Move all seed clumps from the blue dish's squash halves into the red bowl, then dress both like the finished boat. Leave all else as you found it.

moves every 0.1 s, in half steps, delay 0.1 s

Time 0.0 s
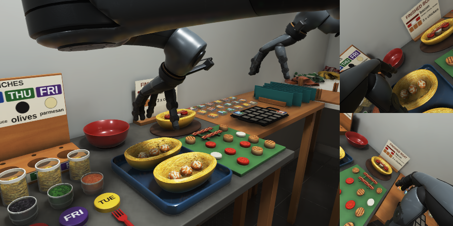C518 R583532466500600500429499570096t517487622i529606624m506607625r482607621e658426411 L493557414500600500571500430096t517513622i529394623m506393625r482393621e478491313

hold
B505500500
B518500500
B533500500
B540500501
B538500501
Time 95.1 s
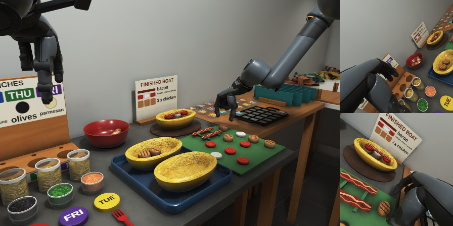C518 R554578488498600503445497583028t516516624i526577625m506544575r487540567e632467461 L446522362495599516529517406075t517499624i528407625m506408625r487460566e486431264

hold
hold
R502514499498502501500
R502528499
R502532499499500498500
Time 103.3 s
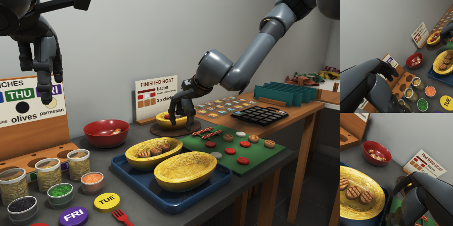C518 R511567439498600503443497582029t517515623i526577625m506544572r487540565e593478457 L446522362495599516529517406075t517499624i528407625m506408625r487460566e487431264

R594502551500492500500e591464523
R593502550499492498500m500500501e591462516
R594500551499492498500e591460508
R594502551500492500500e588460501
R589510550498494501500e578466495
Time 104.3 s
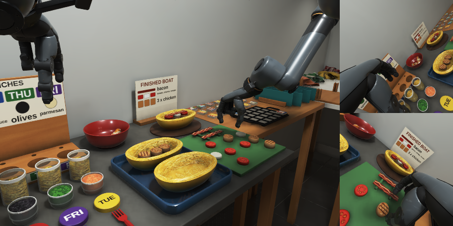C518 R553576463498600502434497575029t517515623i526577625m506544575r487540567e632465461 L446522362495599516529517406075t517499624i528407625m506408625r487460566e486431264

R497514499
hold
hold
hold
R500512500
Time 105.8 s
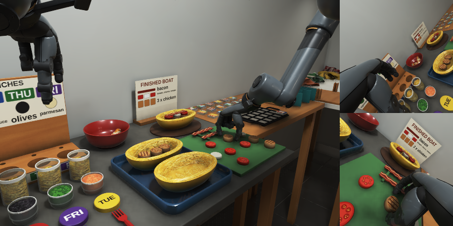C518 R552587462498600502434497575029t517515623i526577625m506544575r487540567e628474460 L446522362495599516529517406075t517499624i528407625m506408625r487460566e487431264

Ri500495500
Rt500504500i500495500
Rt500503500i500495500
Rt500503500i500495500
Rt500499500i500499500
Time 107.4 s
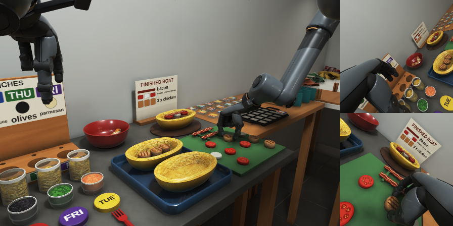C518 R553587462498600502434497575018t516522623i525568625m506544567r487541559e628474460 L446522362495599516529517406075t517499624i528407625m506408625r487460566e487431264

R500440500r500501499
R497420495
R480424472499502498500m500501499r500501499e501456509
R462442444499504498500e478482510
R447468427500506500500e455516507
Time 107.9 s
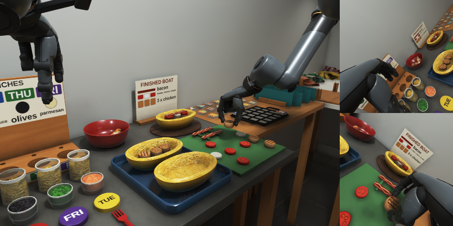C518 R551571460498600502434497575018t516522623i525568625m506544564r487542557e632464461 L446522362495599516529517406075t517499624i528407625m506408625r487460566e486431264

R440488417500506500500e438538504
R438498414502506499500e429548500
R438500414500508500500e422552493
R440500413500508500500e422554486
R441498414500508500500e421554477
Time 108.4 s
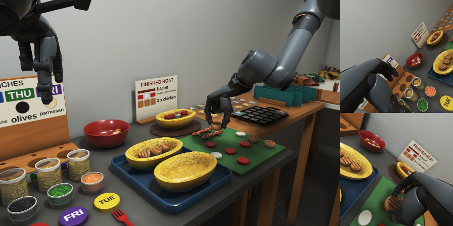C518 R535567438498600502439497579018t516522623i525568625m506545564r486542557e615473462 L446522362495599516529517406075t517499624i528407625m506408625r487460566e486431264

R440500413500508500500e419554469
R440500413500506500500e419552462
R438500414500506500500e420548453
R439500416500506500500e422542448
R442500416500506500500e426538443
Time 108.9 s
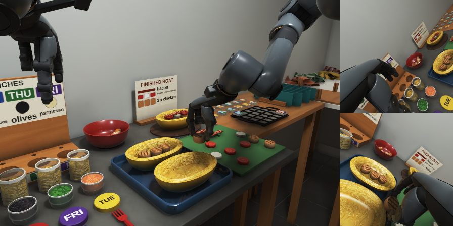C518 R519567413499600502445497583018t516522623i525568625m506545564r486542557e593488452 L446522362495599516529517406075t517499624i528407625m506408625r487460566e487431264

R445500421e434534440
R453504433500502500500e447526446
R464508447e459518455
R477512467e474512467
R488512484
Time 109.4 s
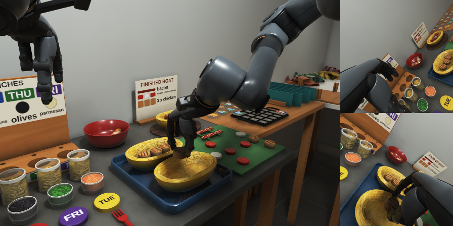C518 R505568393499600502448498585018t516522623i525568625m506545564r486542557e577496437 L446522362495599516529517406075t517499624i528407625m506408625r487460566e487431264

R496508493
hold
hold
hold
R500510500
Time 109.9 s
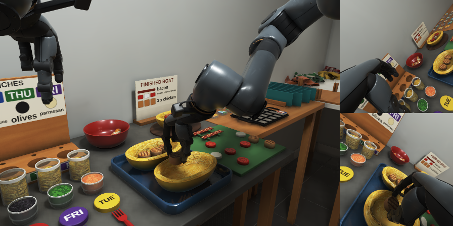C518 R504570391499600502448498585018t516522623i525568625m506545564r486542557e575497434 L446522362495599516529517406075t517499624i528407625m506408625r487460566e486431264

R500522500501500502500
R502532499
R502536499
R500532500
R500528500t502508499
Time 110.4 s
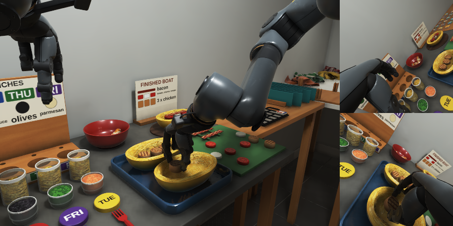C518 R504575391498600503448497585018t516522623i525568625m506545564r486542557e576499432 L446522362495599516529517406075t517499624i528407625m506408625r487460566e486431264

R500520500e497502495
R500512500t502506499i499494499e496498498
R501506502t500502500i500498500
Rt499499500i500501500
Ri500501500
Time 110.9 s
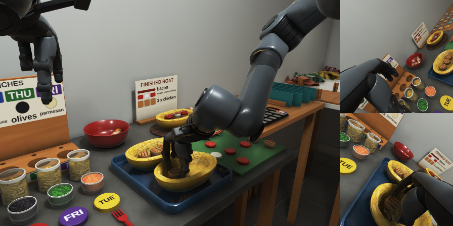C518 R503581391498600503448497585019t517522624i525569625m506545564r486542557e575500430 L446522362495599516529517406075t517499624i528407625m506408625r487460566e486431264

Rt500498500i500502500
Rt500498500
hold
Rt500498500
Rt500497500i500501500
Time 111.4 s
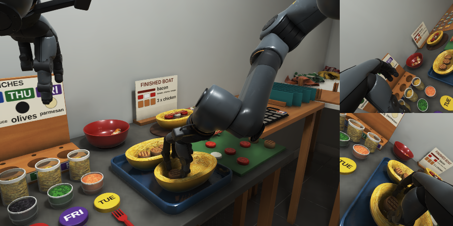C518 R503581391498600503448497585022t516520624i526571625m506545564r486542557e575500430 L446522362495599516529517406075t517499624i528407625m506408625r487460566e486431264

R500496500t500496500i500502500
R500494500t500495500
hold
hold
Rt501498500
hold
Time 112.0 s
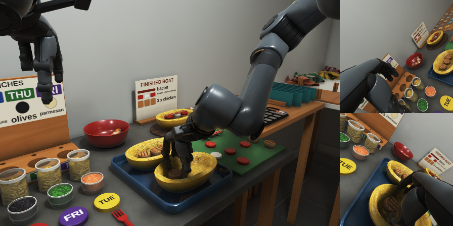C518 R503580391498600503448497585026t516516624i526572625m506545564r486542557e575500430 L446522362495599516529517406075t517499624i528407625m506408625r487460566e486431264

R500496500i500502500
R500484500
R504470502t500498500i500504500m500500502r500499502
R516450511t499500500m500499505r500499505
R534440523500502500500t500501500m500500506r500498506e525476546
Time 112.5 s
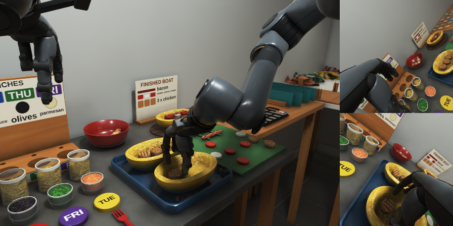C518 R504576391498600503447497585029t517514624i526575625m506545565r487542558e576499432 L446522362495599516529517406075t517499624i528407625m506408625r487460566e486431264

R559456541500506500500m500500506r500499506e543476556
R579478554500508500500m500500506r500499505e561480558
R588494560500508500500e573482555
R589498562500510500500r500500502e578480548
R589500562499512498500m500500501e579476542
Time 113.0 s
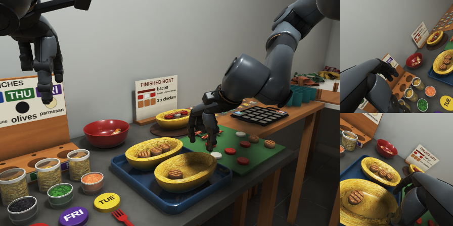C518 R523567405498600503453497588029t517515623i526577625m506544574r487540566e589494446 L446522362495599516529517406075t517499624i528407625m506408625r487460566e487431264

R588502560499512498500e580472537
R588502560502512499500m500500501e580468532
R587500558502512499500e581464527
R588502560500512500500e583458523
R588502560500510500500e582454517
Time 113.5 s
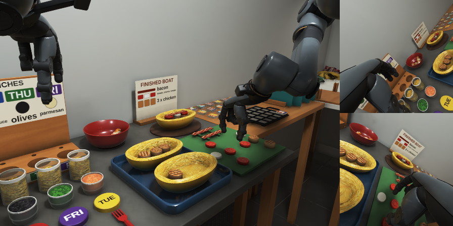C518 R544567420498600503462497592029t517515623i526577625m506544575r487540566e612485457 L446522362495599516529517406075t517499624i528407625m506408625r487460566e486431264

R588500560499510498500e585450510
R588500560499512498500e583446504
R585500559500510500500e577442498
R588502560502508499500e573442491
R584510558502508499500e563448488
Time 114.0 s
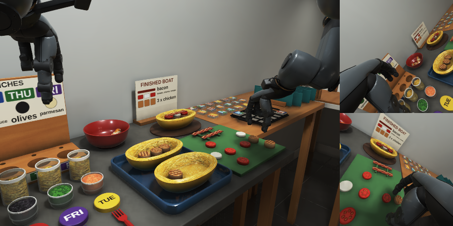C518 R571567439498600502472497596029t517515624i526577625m506544575r487540566e635470459 L446522362495599516529517406075t517499624i528407625m506408625r487460566e486431264

R577520553500506500500e548460486
R554536537500504500500
R530546521
R511540510
R502528503
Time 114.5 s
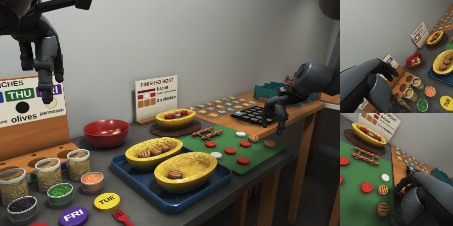C518 R586575449499600503476497597029t517515624i526577625m506544575r487540566e645464457 L446522362495599516529517406075t517499624i528407625m506408625r487460566e487431264

hold
R499504498
R500500500
hold
hold
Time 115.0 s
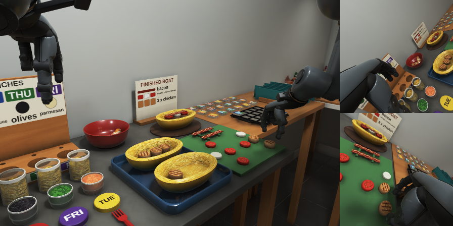C518 R586579449499600503476497597029t517515624i526577625m506544575r487540566e644466457 L446522362495599516529517406075t517499624i528407625m506408625r487460566e487431264

hold
R500514500
R500526500
R500532500
R500532500e482520502
R500528500
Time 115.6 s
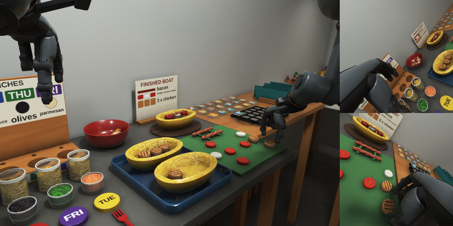C518 R586583450499600503476497597029t517515624i526577625m506544575r487540566e642470456 L446522362495599516529517406075t517499624i528407625m506408625r487460566e487431264

R498518501
R500508500499500498500
hold
hold
Rt500503500i500496500
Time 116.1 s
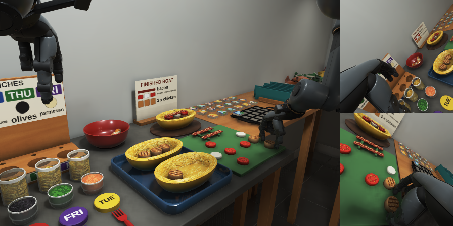C518 R586588450499600503476497597029t517515624i526577625m506544575r487540566e640472457 L446522362495599516529517406075t517499624i528407625m506408625r487460566e486431264

Rt500505500i499494500
Rt500505500
Rt500504500i499494500
Rt500504500i499494500
Rt500504500i499494500
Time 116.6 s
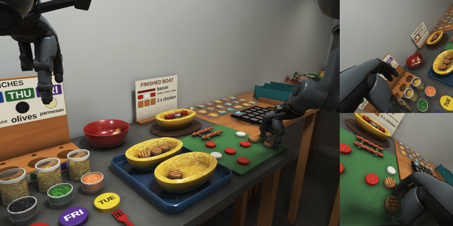C518 R586588450499600502476497597020t517520624i526570625m506544575r487540566e640472457 L446522362495599516529517406075t517499624i528407625m506408625r487460566e486431264

Rt501503500i500497499
Rt501507499i500493498m500500497r500500498
Rt501508498i499492497r500500497
Rt501510498i499491498m500500497
Rm500500497r500500497
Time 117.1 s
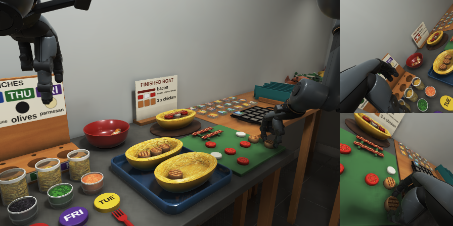C518 R586588450499600502476497597018t516521623i525567625m506544572r487540564e640472457 L446522362495599516529517406075t517499624i528407625m506408625r487460566e486431264

Rm500500497r500500497
Rm500500497
R500498500m500500497r500500497
R500486500
R500470500m500500497r500501497
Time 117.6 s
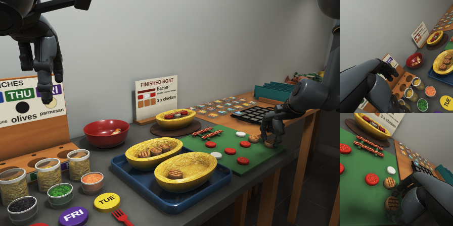C518 R586587450500600502476498597017t516522623i525567625m506544568r487540560e640472457 L446522362495599516529517406075t517499624i528407625m506408625r487460566e486431264

R500446500
R496426498m500500497
R479426485500498500500m500501498r500501499
R455436470500494500500e489480509
R434460457500492500500
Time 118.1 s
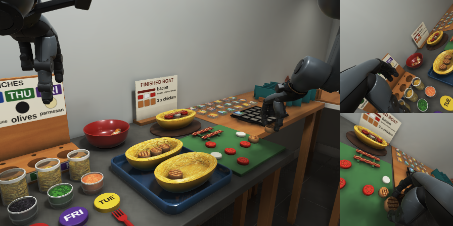C518 R583571447499600502475497597017t516522623i525567625m506545564r487542557e645463457 L446522362495599516529517406075t517499624i528407625m506408625r487460566e486431264

R420484449500490500500
R415496445500490500500
R418500446500490500500e425552510
R418500443500488500500e419550504
R418498443500486500500e422548497
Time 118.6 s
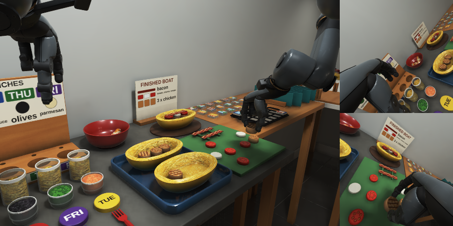C518 R561567433499600502465498594018t516522623i525567625m506545564r487542557e630473460 L446522362495599516529517406075t517499624i528407625m506408625r487460566e486431264

R417500444500486500500e421546491
R417500444501488502500e420542487
R417498444501488502500e422538481
R417500444498488501500e423534476
R417500444498490501500e422530471
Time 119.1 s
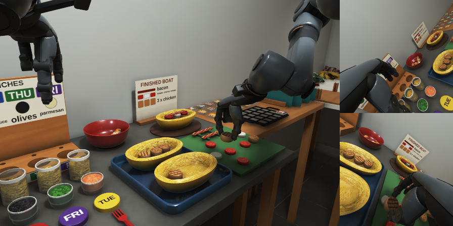C518 R538567417499600503454497589018t516522623i525567625m506545564r487542557e608485457 L446522362495599516529517406075t517499624i528407625m506408625r487460566e487431264

R420498445500490500500e424528466
R422500445500492500500e429526462
R426502450500494500500e435520461
R437504457e446516463
R452508466499498503500
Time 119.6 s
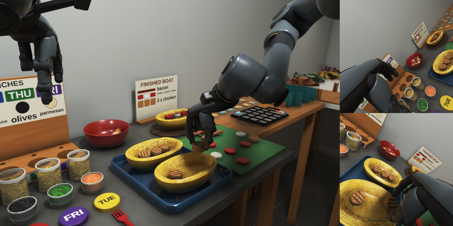C518 R517567402499600502448497585018t516522623i525567625m506545564r487542557e588492447 L446522362495599516529517406075t517499624i528407625m506408625r487460566e487431264

R470512479
R485512491
hold
R500502500t503509499r500501499
hold
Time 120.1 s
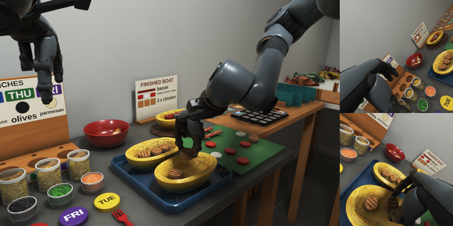C518 R511570398498600502448497585018t516522623i525567625m506545564r487542557e582495441 L446522362495599516529517406075t517499624i528407625m506408625r487460566e486431264

hold
R502510499
R501522497502498499500
R501532497
R501538497
